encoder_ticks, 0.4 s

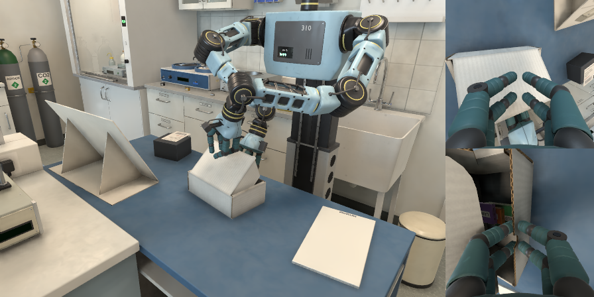R joints 84 1 -129 96 48 -65 -56, 425 7 943, 46 -6 -88, -88 10 -47, 0, tips 19 -10 130, 19 4 129, -19 4 130, -19 -10 130. L joints 50 10 -46 69 62 -89 119, 531 2 1052, -7 -41 -91, -16 -89 42, 7, tips 18 11 131, 19 -12 131, -19 -12 131, -19 12 131. Torso joints 888. Base. Camera 1162 582 1407, -69 -62 -38, -67 74 1
3002,2059,583,3144,2592,1305,1409,0,19,-10,130,19,4,129,-19,4,130,-19,-10,130,2622,2159,1522,2828,2749,1034,3407,7,18,11,131,19,-12,131,-19,-12,131,-19,12,131,888,0,0,2048

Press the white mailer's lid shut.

3001,2060,582,3143,2589,1306,1410,0,19,0,126,19,-7,124,-19,-11,123,-19,7,122,2612,2159,1517,2838,2746,1041,3413,6,18,11,131,19,-12,131,-19,-12,131,-19,12,131,888,0,0,2048
